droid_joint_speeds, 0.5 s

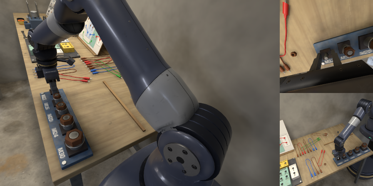R joints -11 60 59 0 60 107, 633 109 44, 1 0 -100, -99 10 -1, 33. Torso joints 550. Base. Camera 14 225 483, 55 -59 -59, -65 -75 15

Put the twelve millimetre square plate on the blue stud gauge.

[0.00, 0.04, 0.00, 0.00, -0.04, 0.00, 1.00, 0.000, 0.000, 0.000, 0.000]
